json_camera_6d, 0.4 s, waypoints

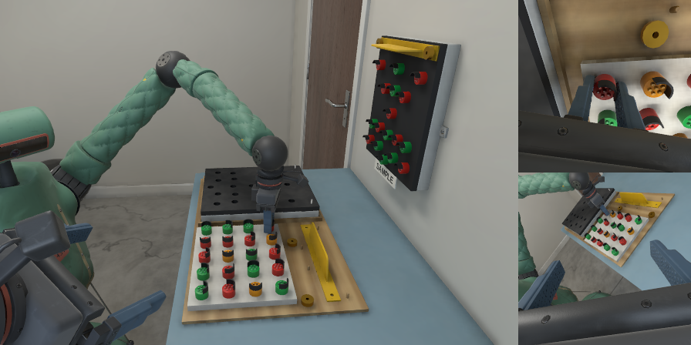R -157 102 381, 34 2 94, 78 55 -29, 110. L 27 142 954, 0 91 41, -20 41 -89, 27. Base. Camera 561, 1 -91 -41
{"right": {"position": [-0.157, 0.102, 0.381], "rotation": [0.521, -0.836, -0.175, 0.782, 0.549, -0.294], "gripper": 0.110}, "left": {"position": [0.027, 0.142, 0.954], "rotation": [0.980, 0.082, -0.180, -0.198, 0.406, -0.892], "gripper": 0.027}, "base": [0.000, 0.000, 0.000]}

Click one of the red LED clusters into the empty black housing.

{"right": {"position": [-0.157, 0.102, 0.381], "rotation": [0.521, -0.835, -0.175, 0.782, 0.550, -0.294], "gripper": 0.110}, "left": {"position": [0.027, 0.124, 0.946], "rotation": [0.980, 0.081, -0.181, -0.198, 0.405, -0.893], "gripper": 0.014}, "base": [0.000, 0.000, 0.000]}
